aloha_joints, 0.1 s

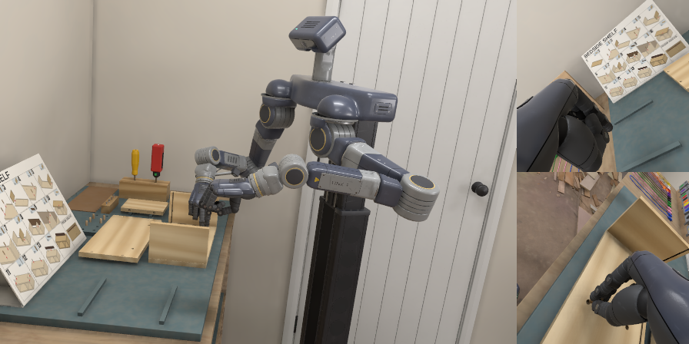R joints 76 31 -101 114 53 -75 -36, 347 -80 78, 0 0 -100, 31 95 0, 0, tips 15 39 125, 23 49 125, 6 55 126, -10 41 63, -21 39 57. L joints 105 74 -93 121 82 -34 -8, 443 311 256, 39 -14 -91, -86 31 -42, 0, tips 21 -44 80, 18 -48 125, 6 -44 74, -10 -40 66, -22 -39 60. Torso joints 684. Base. Camera 749 1420 678, -34 -90 -25, -94 33 10
[1.836, 1.295, -1.621, 2.104, 1.436, -0.597, -0.146, 0.00, 0.021, -0.044, 0.080, 0.018, -0.048, 0.125, 0.006, -0.044, 0.074, -0.010, -0.040, 0.066, -0.022, -0.039, 0.060, 1.321, 0.544, -1.754, 1.997, 0.929, -1.311, -0.627, 0.00, 0.015, 0.039, 0.125, 0.023, 0.049, 0.125, 0.006, 0.055, 0.126, -0.010, 0.041, 0.063, -0.021, 0.039, 0.057, 0.684, 0.000, 0.000, 0.000]

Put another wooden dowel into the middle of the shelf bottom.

[1.837, 1.295, -1.621, 2.104, 1.437, -0.596, -0.146, 0.00, 0.021, -0.044, 0.080, 0.017, -0.048, 0.124, 0.006, -0.044, 0.075, -0.010, -0.040, 0.066, -0.022, -0.039, 0.060, 1.364, 0.539, -1.825, 2.016, 0.866, -1.271, -0.629, 0.00, 0.015, 0.042, 0.124, 0.024, 0.052, 0.125, 0.006, 0.054, 0.125, -0.010, 0.041, 0.063, -0.021, 0.039, 0.057, 0.684, 0.000, 0.000, 0.000]
